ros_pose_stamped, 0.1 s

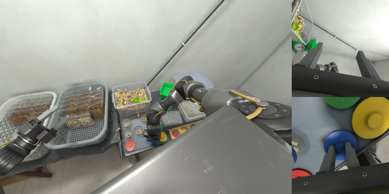R 309 -198 26, 0 1 -100, -71 -71 0, 22. L 512 166 411, 50 -86 0, 0 0 100, 75. Base. Head -30 52. Camera 115 -38 839, 53 -31 -79, -50 -87 0
right_pose: {position: {x: 0.3091, y: -0.1983, z: 0.0257}, orientation: {x: -0.924, y: 0.381, z: 0.002, w: 0.002}}
right_gripper: {position: 0.0221}
left_pose: {position: {x: 0.5118, y: 0.1657, z: 0.4109}, orientation: {x: 0.682, y: 0.185, z: 0.184, w: 0.683}}
left_gripper: {position: 0.0746}
base: {forward: 0.0000, left: 0.0000, turn_left: 0.000}
head: {pan: -0.525, tilt: 0.906}

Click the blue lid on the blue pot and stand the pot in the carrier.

right_pose: {position: {x: 0.3087, y: -0.1992, z: 0.0396}, orientation: {x: -0.924, y: 0.382, z: 0.001, w: 0.002}}
right_gripper: {position: 0.0001}
left_pose: {position: {x: 0.5118, y: 0.1656, z: 0.4110}, orientation: {x: 0.682, y: 0.185, z: 0.184, w: 0.683}}
base: {forward: 0.0000, left: -0.0001, turn_left: 0.000}
